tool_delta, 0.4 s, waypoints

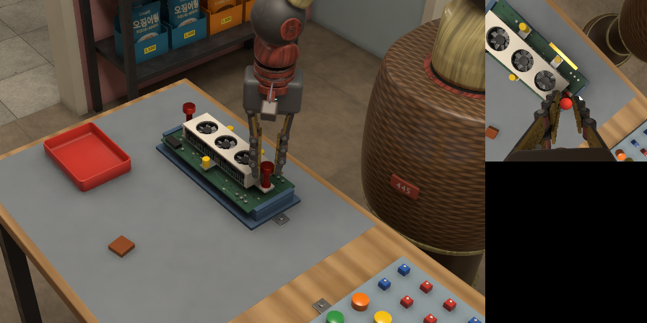R 64 780 932, -1 100 0, 100 1 -7, 23. Camera 885, 2 64 77, 100 -3 0

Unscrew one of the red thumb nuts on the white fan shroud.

R500500500500500450490
